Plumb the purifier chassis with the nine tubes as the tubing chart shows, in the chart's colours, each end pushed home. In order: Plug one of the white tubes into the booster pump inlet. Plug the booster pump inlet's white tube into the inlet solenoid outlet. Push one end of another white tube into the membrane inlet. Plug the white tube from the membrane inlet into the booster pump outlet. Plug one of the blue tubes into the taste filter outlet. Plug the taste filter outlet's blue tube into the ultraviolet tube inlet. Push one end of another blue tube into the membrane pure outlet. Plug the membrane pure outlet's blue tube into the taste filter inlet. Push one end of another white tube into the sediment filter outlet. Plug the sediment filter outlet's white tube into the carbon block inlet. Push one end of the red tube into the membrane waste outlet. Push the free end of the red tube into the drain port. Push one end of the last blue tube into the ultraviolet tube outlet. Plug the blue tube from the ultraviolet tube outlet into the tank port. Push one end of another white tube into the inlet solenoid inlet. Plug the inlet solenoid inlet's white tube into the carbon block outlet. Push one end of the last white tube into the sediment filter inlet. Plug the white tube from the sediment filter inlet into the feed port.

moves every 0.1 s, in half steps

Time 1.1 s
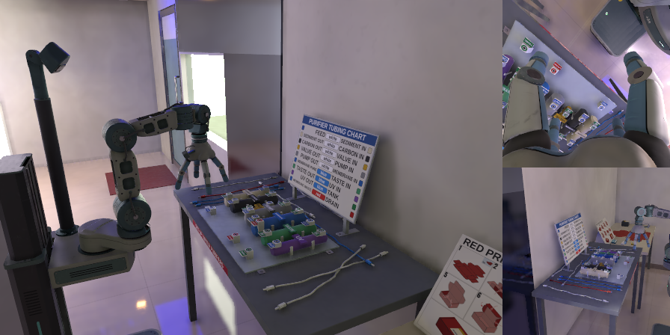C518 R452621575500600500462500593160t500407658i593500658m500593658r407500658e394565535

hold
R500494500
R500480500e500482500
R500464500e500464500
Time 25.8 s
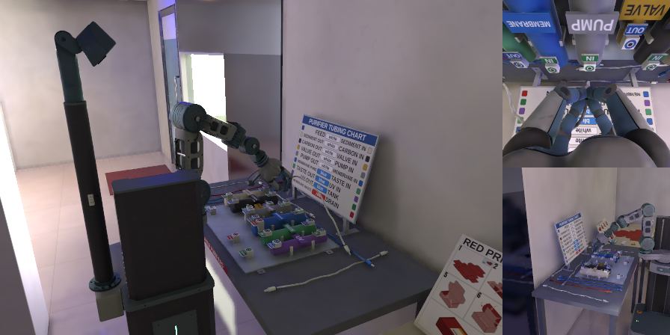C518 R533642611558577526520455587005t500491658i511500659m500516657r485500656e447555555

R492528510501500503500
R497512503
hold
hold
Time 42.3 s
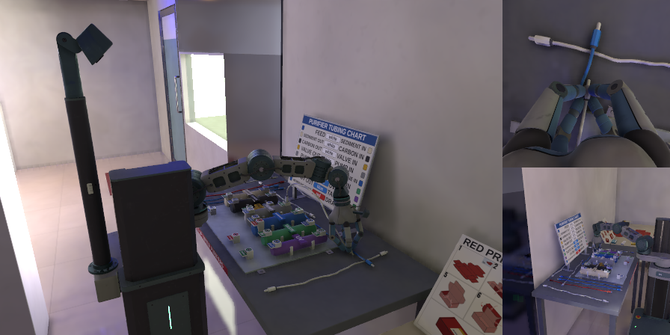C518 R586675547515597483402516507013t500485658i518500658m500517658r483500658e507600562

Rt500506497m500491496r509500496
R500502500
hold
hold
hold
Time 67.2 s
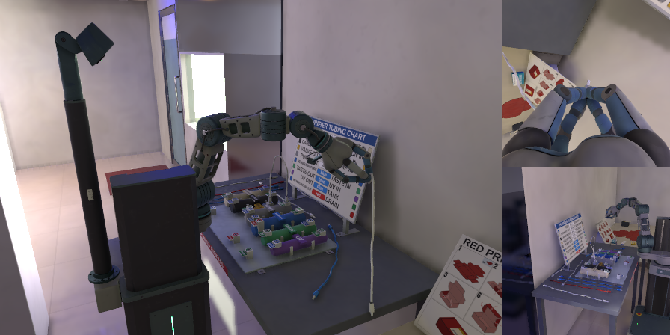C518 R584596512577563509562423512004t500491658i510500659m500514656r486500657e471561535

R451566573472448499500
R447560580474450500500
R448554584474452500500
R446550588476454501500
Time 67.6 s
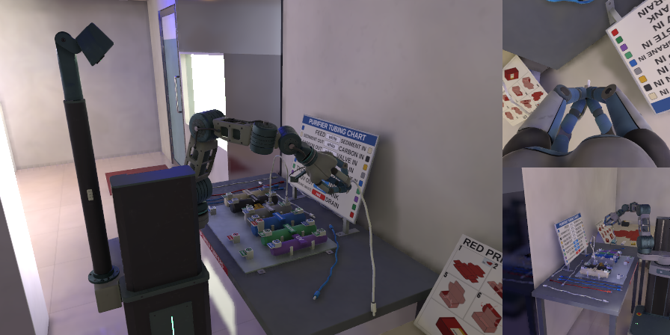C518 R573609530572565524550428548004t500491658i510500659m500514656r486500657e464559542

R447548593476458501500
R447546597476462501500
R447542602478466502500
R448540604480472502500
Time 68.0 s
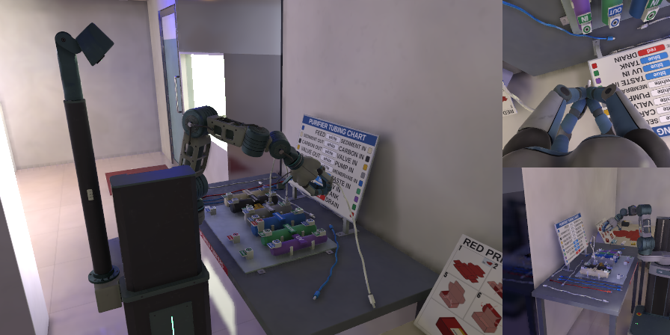C518 R561619551564570532532438572004t500491658i510500659m500514656r486500657e457558551

R449542607480478502500
R452542610480484501500
R457542610485488500500
R463548606487494501500
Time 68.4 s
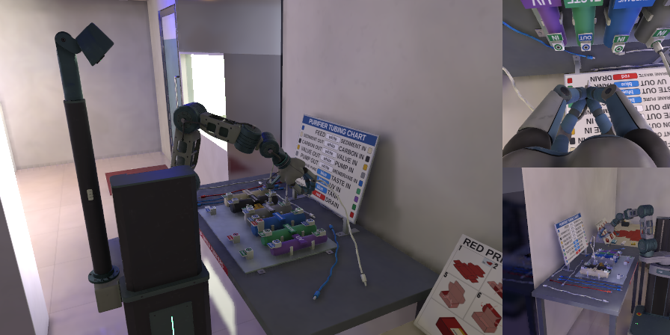C518 R551629574559574531521449583004t500491658i510500659m500514656r486500657e447557563

R468554599488498502500
R475556576491498501500
R486556550
R494544526497500501500
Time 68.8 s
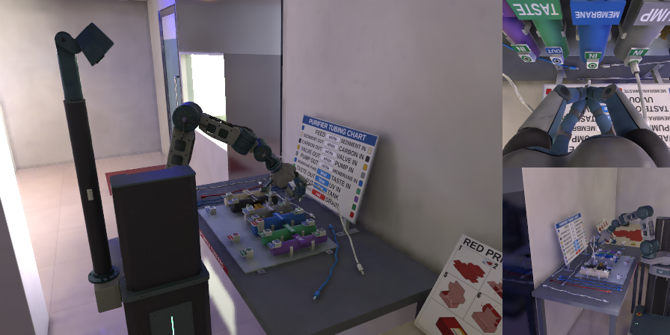C518 R545641591558577527520454587004t500491658i510500659m500514656r486500657e444557569

R497530512
R496514505
hold
R500498500
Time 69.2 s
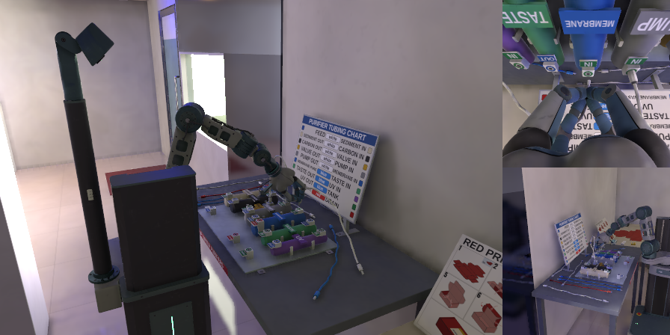C518 R545645592558577527520455587004t500491658i510500659m500514656r486500657e446558570

hold
hold
hold
R498502499497500497500
R495506502490500492500
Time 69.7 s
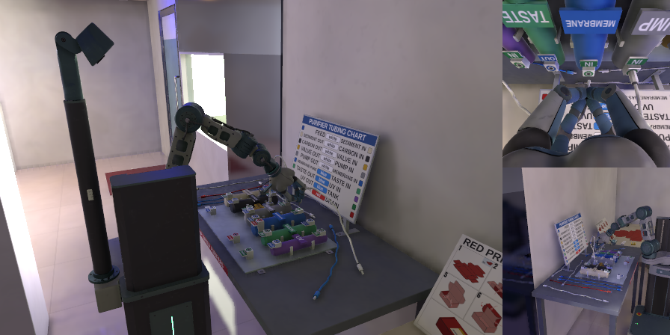C518 R545645592559577525520456588004t500491658i510500659m500514656r486500657e445558571

R492508503487500490500
R494508504487500490500
R497510503489500491500
R497512501
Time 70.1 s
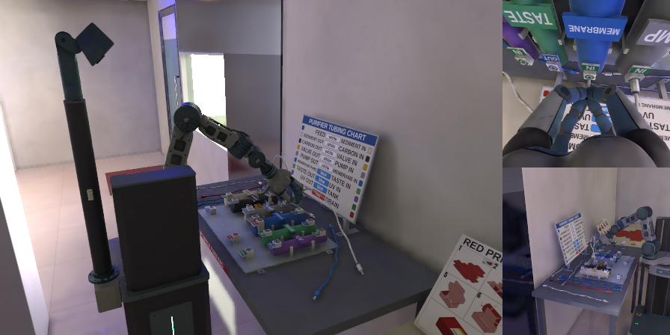C518 R544647593564574519516463591004t500491658i510500659m500514656r486500657e443558573

R498512499497502497500
R500512500
R499512502500500500500
R500512500
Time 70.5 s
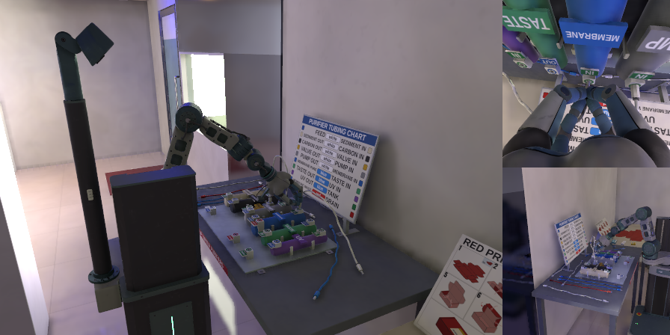C518 R544650593565574518517463591004t500491658i510500659m500514656r486500656e444559574

R501510498
R498512499r506500497
R498514499
hold
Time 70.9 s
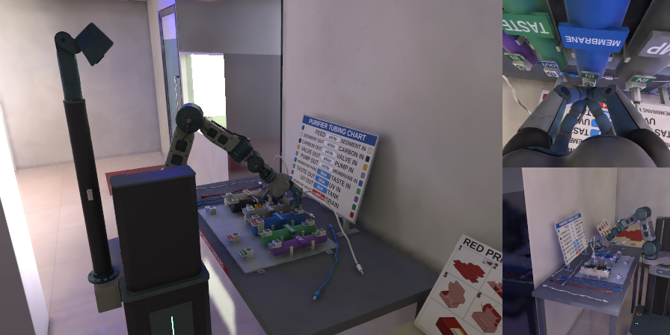C518 R544651593565574519516463591004t500491658i510500659m500513656r486500656e445559574

R500506500
R500500500500500500500
hold
hold
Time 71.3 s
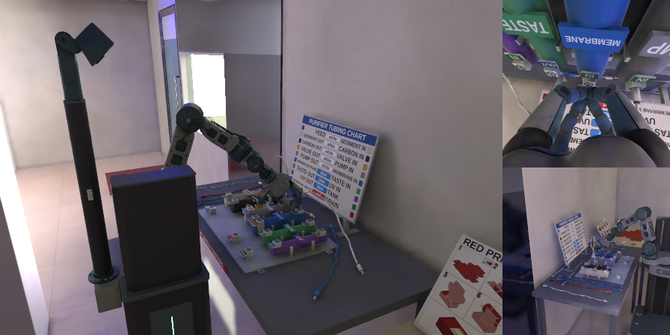C518 R544651593565573519516462591003t500491658i510500659m500513656r486500656e445559574

hold
hold
hold
R502504501
R502508501499500502500
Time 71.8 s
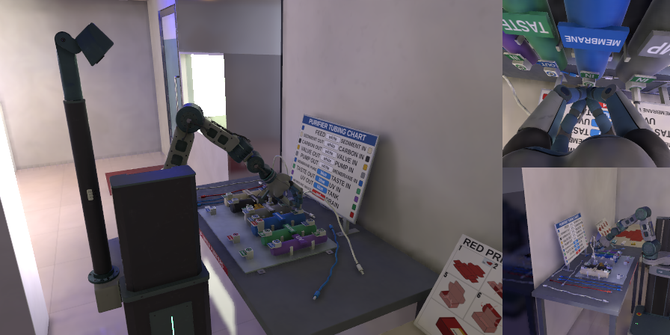C518 R544651593565573519516462591003t500491658i510500659m500513656r486500656e445559574

hold
hold
hold
hold
R499510502
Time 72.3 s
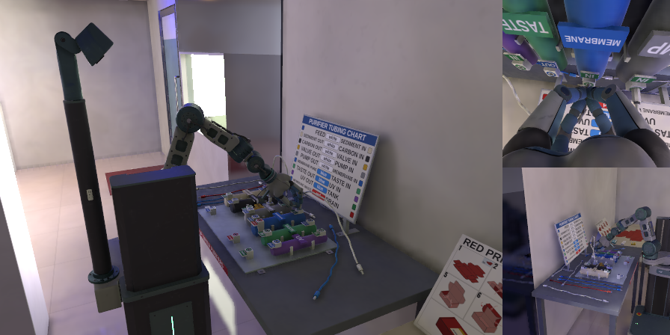C518 R544651593565574519516463591003t500491658i510500659m500513656r486500656e445559574

R499516502
R499520502
R497526501
R497530501
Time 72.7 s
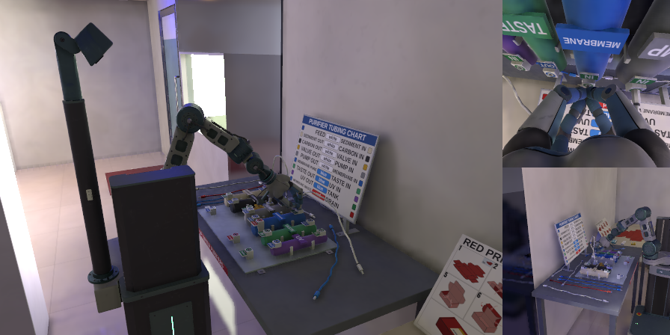C518 R544652593566573519516462591004t500491658i510500659m500514656r484500656e446559574

R499532502
R501530503
Rt500509496i488500494m500491496r509500497
Rt500510495i487500493m500490495r510500496
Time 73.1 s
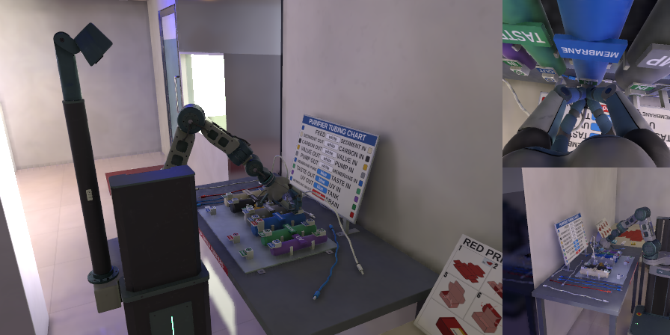C518 R543654593566573519516462591006t500491659i509500658m500516657r485500657e447560574

Rt500511495i486500493m500488495r511500495
Rt500505498i494500497m500496499r504500499
R504502502500500500500t500505498
R502500501499500502500t500502498i497500498m500497499r503500499
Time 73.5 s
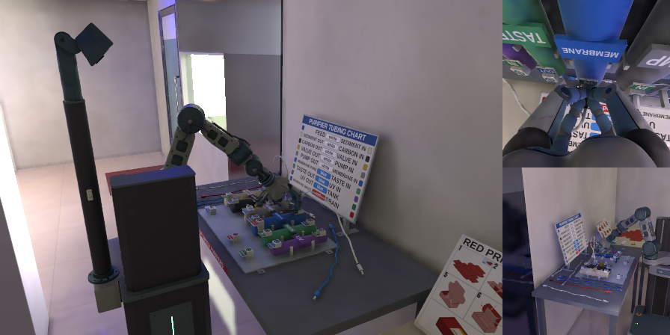C518 R543654593566573519516462591006t500491659i511500659m500516657r485500657e446560574

R502496501t500494498i504500498m500501499r499500499
R502494501t500487499i511500499m500505500r495500500
R503492499501500503500t500487499i512500499m500506500r494500500
R502490501502500505500t500491500m500506501r493500501
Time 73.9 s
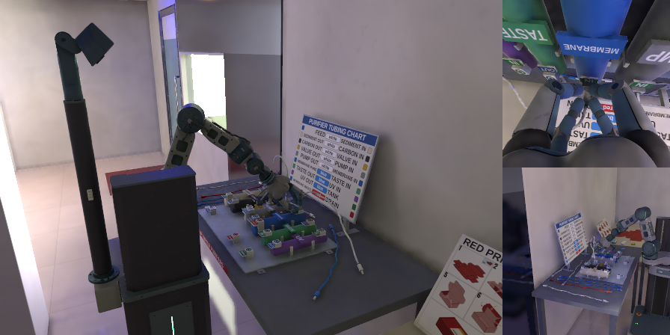C518 R543653593564574519517462591022t500479658i520500657m500520657r481500657e446559574

R502492501505500509500t500497500i505500500r494500501
R506488502508500512500i501500500m500501500r497500501
R512478503507500514500r500500501
R516482504507498514500t500501500r501500500
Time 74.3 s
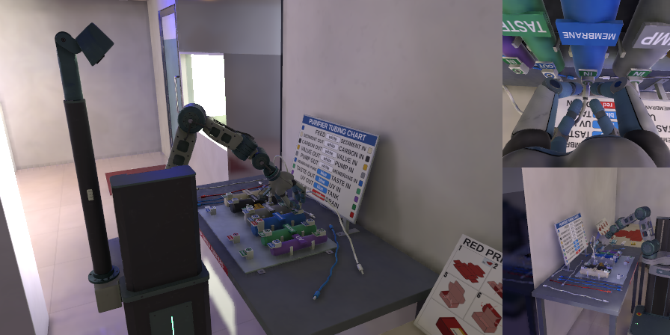C518 R545650593557579522521460589026t500477658i523500657m500522657r477500658e447559572

R515492506508500512500
R511500505505500509500t500501500i499500500
R504500502
hold
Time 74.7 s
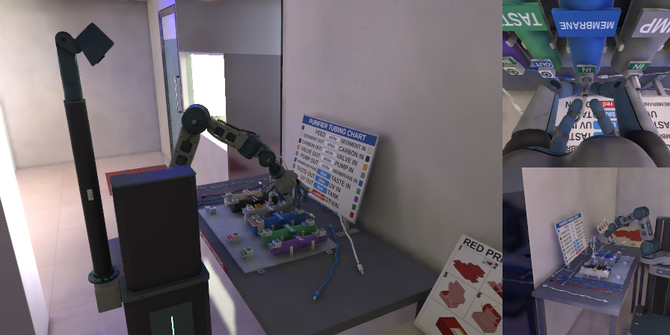C518 R546649594553581525523458588025t500478658i522500657m500522657r478500658e450560571

hold
hold
hold
R500500500501500498500t500505500i495500500m500495500r505500500
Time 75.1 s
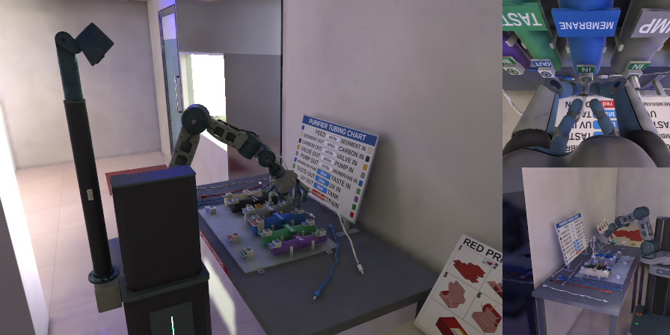C518 R546649594554581525523458588024t500478658i522500657m500522657r478500658e450560571

R499502502502500496500
Rt500505500m500495500r505500500
Rt500505500i495500500m500495500r505500500
Rt500500499i495500500m500495500r506500500
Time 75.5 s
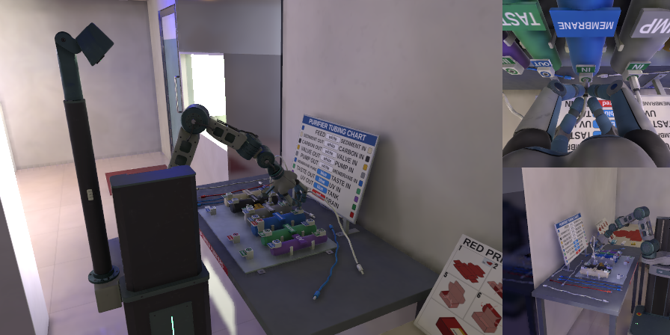C518 R546650594555580525522457588013t500484658i516500657m500516657r483500658e450560571

Rt500499500i495500500m500495500r506500500
Ri498500500m500495500r506500499
R500500500i500500499m500494500r505500499
Ri500500499m500493499r503500498
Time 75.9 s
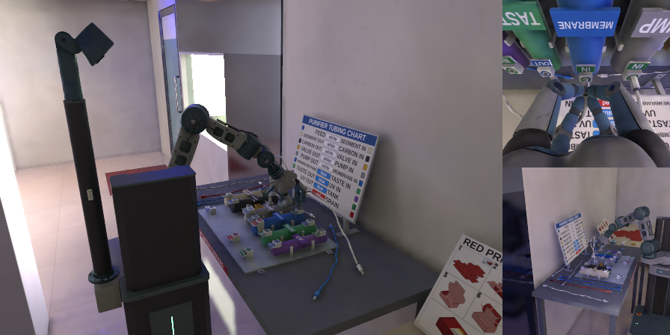C518 R546649594555580525522457588012t500482658i515500658m500514659r485500659e450559571

Rt500504498i493500497m500492496r509500496
Rt500507497i489500496m500489494r513500494
Rt500506497i490500496m500490494r512500494
hold
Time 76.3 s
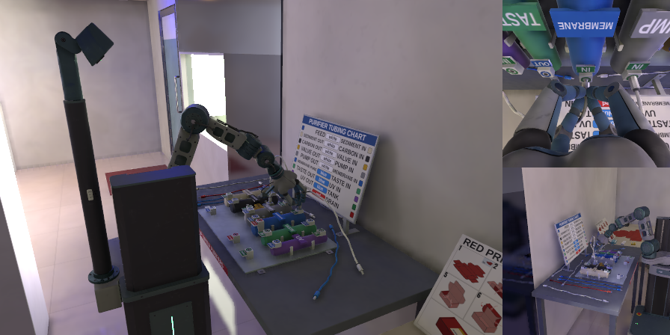C518 R546649594555580525522457588007t500486656i512500657m500513659r485500659e450559571

R498500499
R493500497
R491502496
R493502497
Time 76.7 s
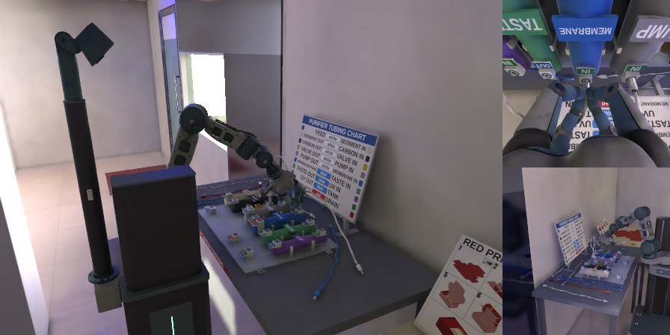C518 R545649594555580525522457588006t500487655i511500656m500512659r486500659e449559571

hold
Rt500501500
hold
hold
R500504500
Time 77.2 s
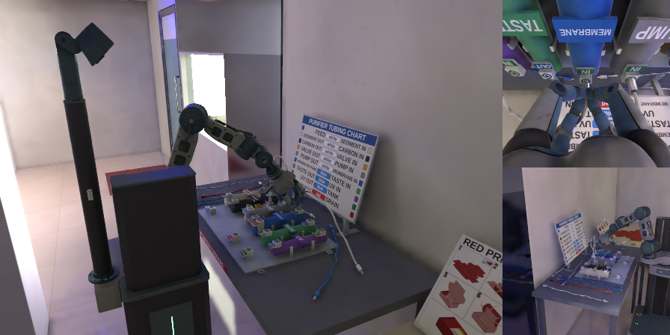C518 R544649594555580525522457588006t500488656i511500656m500512658r486500659e448559571

R500510500
R500514500
R500520500
R500524500
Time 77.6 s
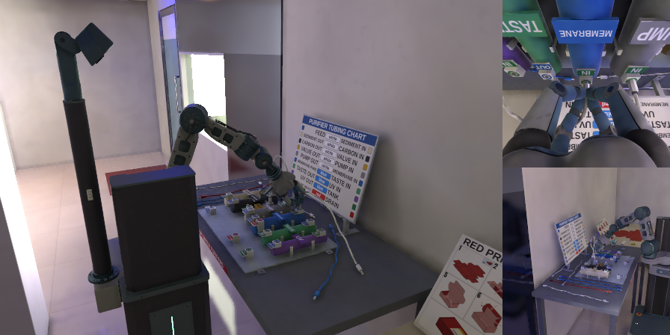C518 R545650594555579526521457588006t500488656i510500656m500513658r485500658e449559571

R500526500
R500526500
hold
hold
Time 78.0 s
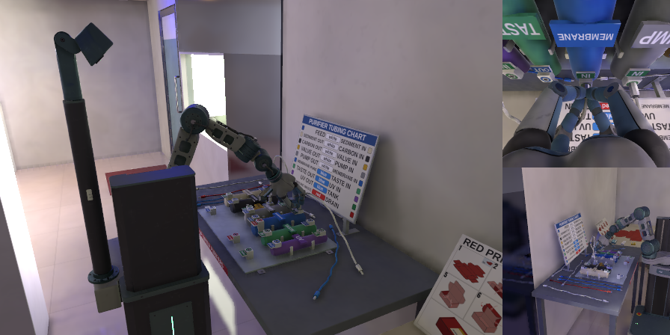C518 R545652594556579526521456587006t500488656i510500656m500513658r485500658e450560571

hold
hold
hold
R502500501499500502500i495500498
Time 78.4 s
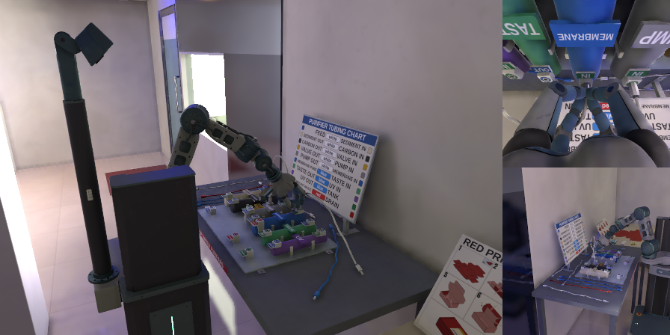C518 R545652594556579526521456587006t500488656i510500656m500513658r485500658e450560571

R501498498498500504500t500499500i499500499m500494496r507500496
R501498498t500495501i505500500m500502498r500500498
R499496497t500493502i509500501m500507499r495500499
R493488495i509500501m500507499r494500499
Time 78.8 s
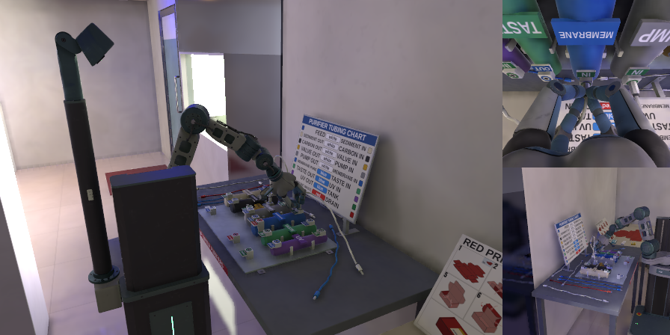C518 R545651594554580525522457588014t500483657i514500656m500516658r484500658e450560571

R484474491t500496501i507500501m500506500r494500500
R467448486500504500500m500503500r497500500
R456424482503510503500i501500500m500501500
R452414480515530511500
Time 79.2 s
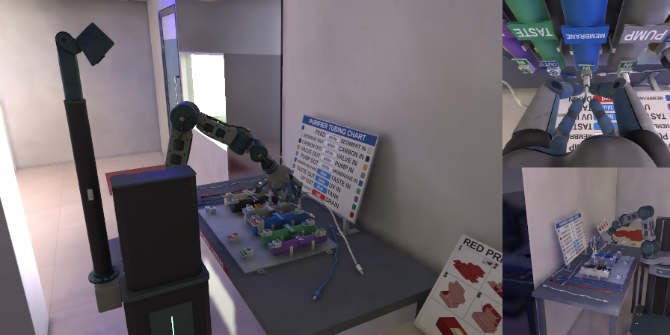C518 R539641591555580524525457587023t500480658i521500657m500521657r479500657e439556571

R458420476527552520500
R473438465531566524500
R490456450531572524500
R507474440532574522500
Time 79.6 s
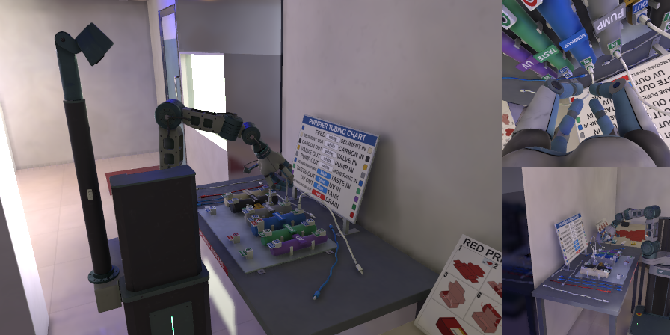C518 R532627583552584517565448555023t500479658i521500657m500521657r479500657e429555570

R520484437531576519500
R525492439530576517500
R526494443531576515500
R525496445530578512500
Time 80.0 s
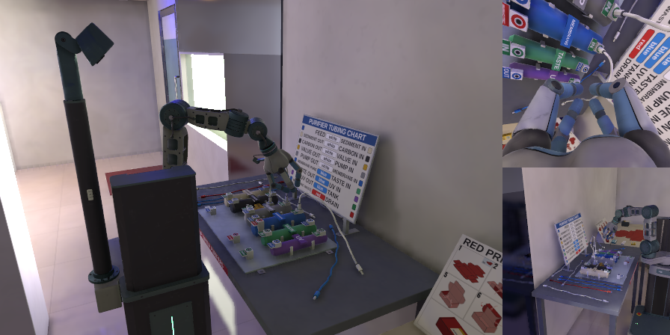C518 R537625570548587509588452498023t500479658i521500657m500521657r479500657e435555569

R526498448528580511500
R527500451528580510500
R527502451527580507500
R527502451526580504500
